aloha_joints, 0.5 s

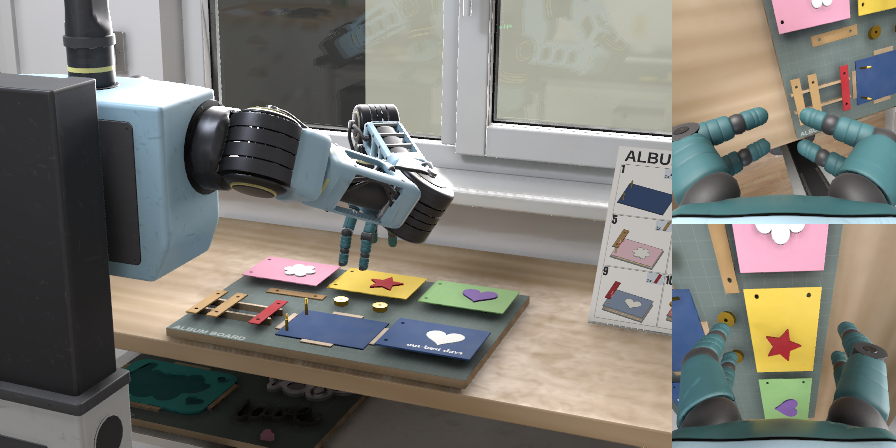R joints 60 31 -55 79 -117 99 -142, 552 -180 890, 1 6 -100, 100 -1 1, 112, tips 19 -64 131, 19 64 131, -19 64 131, -19 -64 131. L joints 46 40 -49 132 -116 102 -30, 380 87 953, 17 -23 -96, -25 -95 19, 27, tips 19 21 109, 19 -22 109, -19 -22 109, -19 22 109. Torso joints 687. Base. Camera -1130 -885 1513, 87 40 -30, 41 -91 -1
[0.807, 0.696, -0.851, 2.310, -2.021, 1.781, -0.525, 0.24, 0.019, 0.021, 0.109, 0.019, -0.022, 0.109, -0.019, -0.022, 0.109, -0.019, 0.022, 0.109, 1.041, 0.534, -0.953, 1.378, -2.046, 1.729, -2.475, 1.00, 0.019, -0.064, 0.131, 0.019, 0.064, 0.131, -0.019, 0.064, 0.131, -0.019, -0.064, 0.131, 0.687, 0.000, 0.000, 0.000]

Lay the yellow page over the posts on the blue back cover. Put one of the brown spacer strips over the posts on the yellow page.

[1.008, 0.439, -1.329, 1.985, -2.048, 1.750, -0.129, 0.18, 0.019, 0.020, 0.109, 0.019, -0.019, 0.109, -0.019, -0.019, 0.109, -0.019, 0.019, 0.109, 1.026, 0.492, -1.009, 1.320, -2.107, 1.687, -2.499, 1.00, 0.019, -0.064, 0.132, 0.019, 0.065, 0.131, -0.019, 0.065, 0.131, -0.019, -0.065, 0.131, 0.686, 0.000, 0.000, 0.000]
